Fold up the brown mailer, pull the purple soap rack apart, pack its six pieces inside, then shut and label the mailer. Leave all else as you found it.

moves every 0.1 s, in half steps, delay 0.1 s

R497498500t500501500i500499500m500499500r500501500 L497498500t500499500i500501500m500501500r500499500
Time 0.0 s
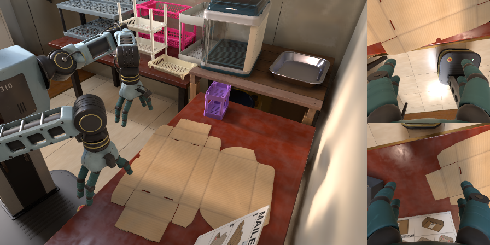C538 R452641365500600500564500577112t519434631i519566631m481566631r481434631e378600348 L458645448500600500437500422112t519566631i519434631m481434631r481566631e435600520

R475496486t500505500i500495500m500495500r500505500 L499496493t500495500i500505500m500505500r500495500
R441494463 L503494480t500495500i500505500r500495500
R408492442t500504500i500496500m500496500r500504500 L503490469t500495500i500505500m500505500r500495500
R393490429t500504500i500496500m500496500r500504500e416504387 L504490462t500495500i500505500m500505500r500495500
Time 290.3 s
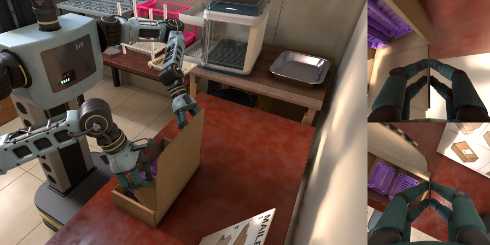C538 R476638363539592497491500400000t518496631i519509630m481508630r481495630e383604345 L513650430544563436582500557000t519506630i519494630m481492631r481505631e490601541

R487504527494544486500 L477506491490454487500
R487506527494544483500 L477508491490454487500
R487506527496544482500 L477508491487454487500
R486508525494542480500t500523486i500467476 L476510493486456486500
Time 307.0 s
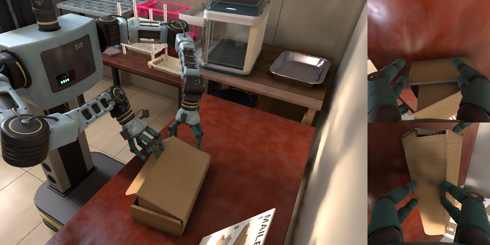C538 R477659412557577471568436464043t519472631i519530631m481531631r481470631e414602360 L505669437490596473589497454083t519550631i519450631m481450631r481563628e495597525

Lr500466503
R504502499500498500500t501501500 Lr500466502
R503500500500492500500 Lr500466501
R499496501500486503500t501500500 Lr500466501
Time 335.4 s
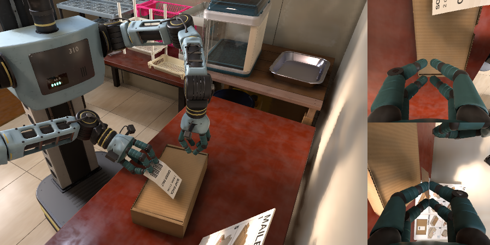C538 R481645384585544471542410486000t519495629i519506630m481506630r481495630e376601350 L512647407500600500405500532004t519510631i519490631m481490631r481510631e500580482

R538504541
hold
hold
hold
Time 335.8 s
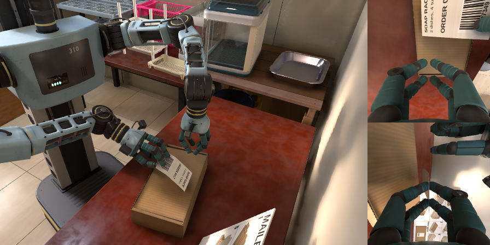C538 R488645390585544471542410486000t519495629i519506630m481506630r481495630e387603355 L512647407500600500405500532004t519510631i519490631m481490631r481510631e500580482

hold
hold
R500518500500498500500t500513494i500475484m500474483
R500538500
R497552500500498500500
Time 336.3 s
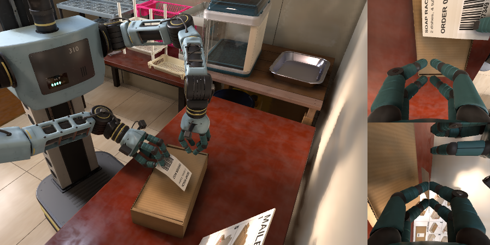C538 R488646390585544472542410486000t519495629i519506630m481506630r481495630e386603355 L512647407500600500405500532004t519510631i519490631m481490631r481510631e500580482

R494554503e500528506 L497500497
R489552503e499524504 L492508472
R484548504 L483518443
R482546504 L478526421500498500500
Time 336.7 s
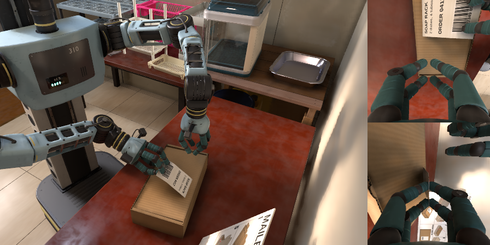C538 R487656390586544473542410487000t519495629i519506630m481506630r481495630e386609356 L511648405500600500405500532004t519510631i519490631m481490631r481510631e499581478

R482542504 L475530415
R487530504 L475534421
L476540433
L478548452
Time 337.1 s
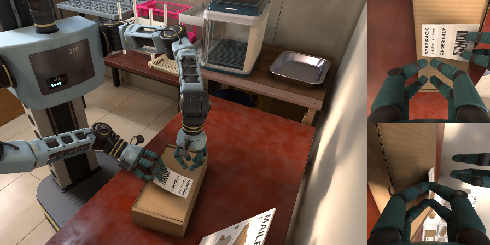C538 R485662391586544472542410486000t519495629i519506630m481505630r481495630e385612356 L508653392499600501405499531004t519510631i519490631m481490631r481510631e494585466

L482552467
R499498501 L486552480
L489548489
L493542496e489518489
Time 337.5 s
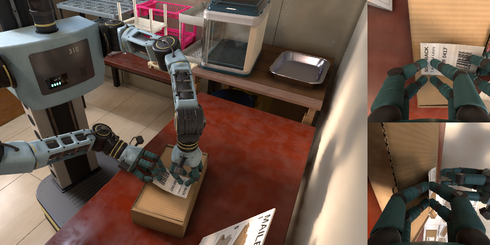C538 R484663391586544473542410486000t519495629i519506630m481506630r481495630e385613356 L505661385500600501405499531004t519510631i519490631m481490631r481510631e489591459

L496534499
L499520501
hold
hold
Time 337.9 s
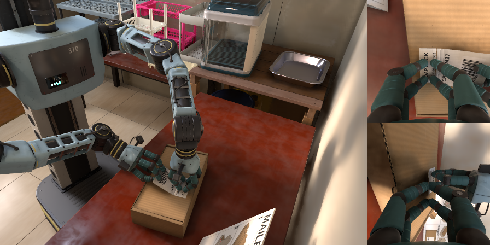C538 R484662391586544472542410487000t519495630i519506630m481505630r481495630e385612357 L504666385500600500405500531003t519510631i519491631m481491631r481510631e487593457

R499498501t500510495i500481489m500480488r500519489 Li500499501m500499501
Rt500503499i500493497m500493497r500507497 Lm500498501
R499496501t500499500i500501500m500501500r500499500 Lr500501500
R499496501t500497500i500503500m500503500r500497500 Li500498501
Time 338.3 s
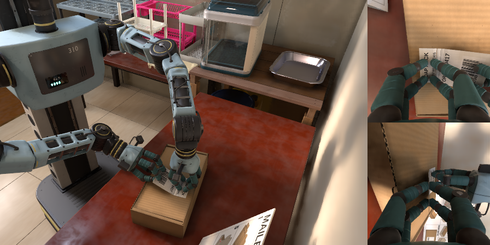C538 R484662391586544472542410487000t519495630i519506630m481506630r481495630e385612357 L504666385500600500405500531003t519510631i519491631m481491631r481510631e487593457

R499494501t500495500i500505500m500505500r500495500
R497494503t500492500i500507500m500507500r500492500
R486490506t500492500r500492500
R470488510t500494501i500504501r500493500 Li500498502m500497502
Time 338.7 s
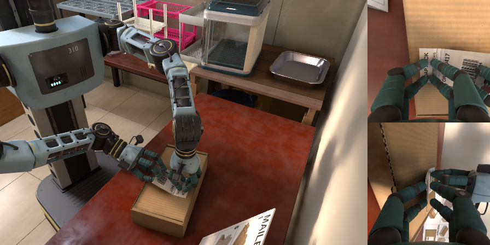C538 R484662391586544472542410487007t519488630i519511630m481511631r481489631e385612356 L504666385500600500405500531003t519510631i519491630m481491630r481510631e487593457

R456484515t500497501e479492487 L497516503i500497502
R448484518t500499500i500499500m500499500r500502499e477490486
R439478521t500507497i500492497m500492497r500513496 Lt500498500i500495502m500494502
R431474524t500513495i500485494m500486494r500520492 Lm500495502
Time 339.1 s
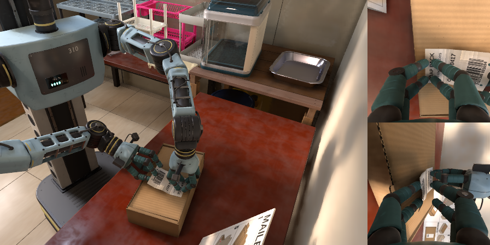C538 R480660392586543472541410487018t518480632i519514631m481514631r481480632e383611355 L503666384499600500405499531004t519512631i519492631m481492631r481511631e487593457

R418468528t500513495i500486494m500486494r500519492 Lm500495502
R416468527t500507498i500492497m500492497r500509497e462490484 Li500495502
R441478520t500501501i500499500m500497500r500502501 Li500494502m500494503r500500501
R467488510t500499501i500501501m500499500r500499501 Lm500493503
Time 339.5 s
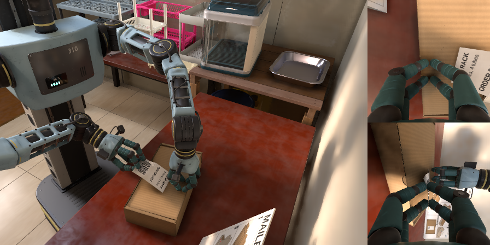C538 R467655396586544473542410487000t518490628i519504627m481505628r481493628e376610352 L504666384500600500405500531001t519510631i519492630m481492630r481510631e487594457

R492496503t500497501i500502501m500501501r500497501 Li500494502r500500501
Rt500497501i500503501m500502501r500496501 Li500493502
Ri500504502m500503502 Lm500493502
Rt500498501i500504502m500504502 Li500493503m500492503
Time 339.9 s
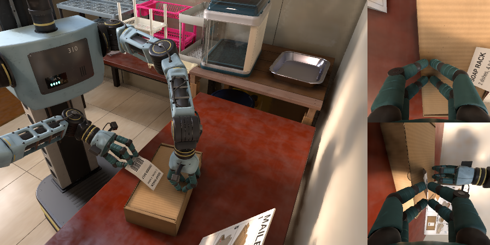C538 R463653398586544473542410487003t518488630i519507629m481507629r481490630e375610352 L504666384500600500405500531002t519509631i519491630m481491630r481510631e487593457

Ri500504501m500503501r500498501
Ri500503501 Lt500502500i500493503
R503502500t500499500m500502500 Lm500492503
Li500492503
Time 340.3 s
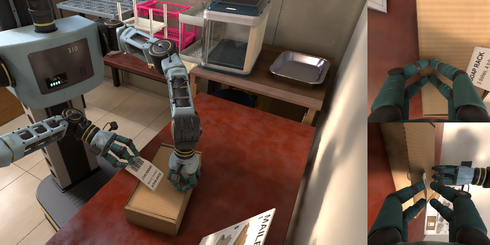C538 R463653398586544473542410487008t518486631i519511630m481510630r481488631e375610352 L504666384500600500405500531002t519510631i519491630m481491630r481509631e487593457

R504502501i500501500r500499500 Lm500491503
hold
Lt500499500
hold
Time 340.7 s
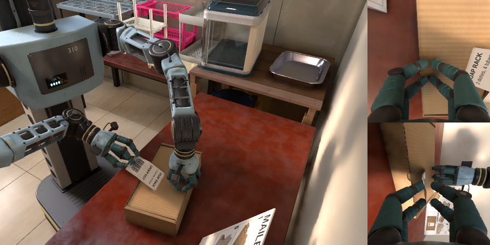C538 R463654398586544473542410487010t518486631i519511630m481511630r481487631e375610352 L504666384500600500405500531003t519511631i519491630m481491630r481509631e487593457

Li500491504m500490504r500502501
Rt500502499i500497499m500497499r500504499 L503496503t500510501i500480503m500479503r500513501
Rt500503499i500496499m500496499 L503462503500498500500t500510500i500477502m500476502r500515500
Ri500496499m500496499r500504499 L504442507500490500500t500508500i500477502m500476502r500516500
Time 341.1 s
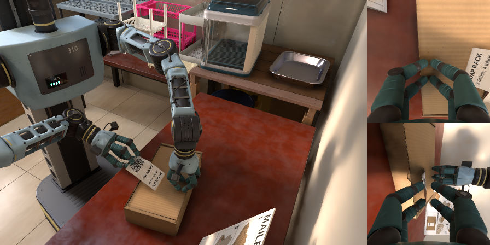C538 R463654398586544473542410487009t518486630i519511630m481511630r481487631e375610352 L504666384500600500405500531007t519512631i519489631m481489631r481511631e487593457

R499498501t500502500i500497499m500497499 L501444516500476500500i500493499m500495499r500505499
Rm500498499 L499462524500462500500i500506499m500507499r500499500
Rt500502500i500498500m500498500r500501500 L498480527500454500500i500510499m500510499r500496500
Ri500498500m500498500r500502500 L498486527500452500500i500508499m500508499
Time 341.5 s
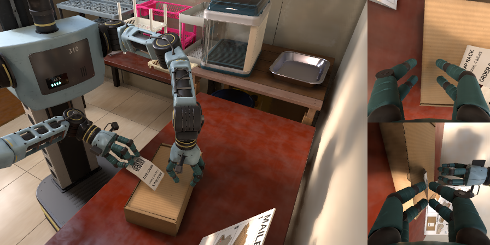C538 R463654398586544473542410487003t518489630i519507629m481507629r481491630e375610352 L504658386500600500402500520032t519520631i519472632m481472632r481523631e490589460

L498488527500452500500e514480526
R499492501t500501500i500498500m500498500r500502500 L498486527500452500500e513480521
R499474501t500502500i500497499m500496499r500504499 L498488527499452501500e513482521
R499458501t500503499i500496498m500495498r500505498 L498486527500452503500e511484523
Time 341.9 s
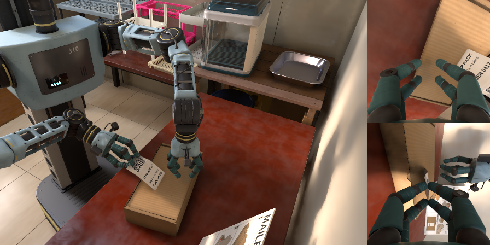C538 R463654398586544473542410486000t518490630i519506629m481506629r481491630e375610352 L504656390501600500400501492024t519520631i519479631m481479631r481520631e493585465

R499448501i500496498 L500488528501452501500
R513456499m500495497 L500486525501452501500
R535470490500498500500r500505498 L498488527500450500500
R555486485i500496498 L498488527500452500500
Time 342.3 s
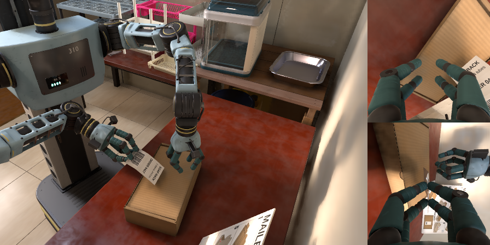C538 R464646397586544473542410486000t518491630i519505629m481505629r481492630e376605351 L504653395500600500408500461024t519520631i519480631m481480631r481520631e495582470

R568494480500496500500m500495498e527486507 L501488527500452500500
R569498479t500503499i500495498m500493497r500506498e528490509 L500488525501452501500
R571496480t500504498i500493497m500492496r500507497e531488509 L498488527501452501500
R557498483i500492496m500491495r500508496e524494507 L498486527500452500500
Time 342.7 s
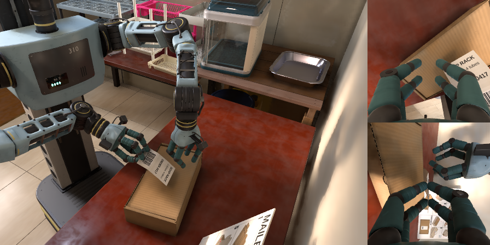C538 R474645394586544474542410487000t518491630i519505629m481505629r481492630e379604352 L505652399500600500420500439024t519520631i519480631m481480631r481520631e497580474

R535498490e517496506 L498486527500452500500
Rm500491496 L498486527500452500500
Rt500503499i500495498m500493497r500506498 L498488527501452501500
Rt500502500i500497499m500495498r500504499 L498488527501452501500e503484517
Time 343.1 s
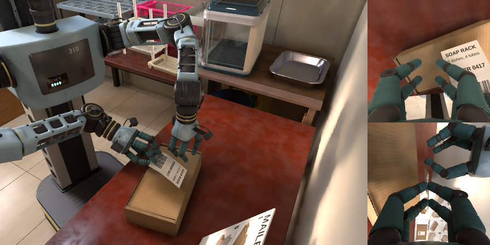C538 R482644392586544474542410487000t518491629i519504629m481505629r481492630e382603353 L505649404500600499443500418024t519520631i519480631m481480631r481520631e498577479

L500488525501452501500
L499488521500460500500
Ri500496498 L499492513500474500500
hold
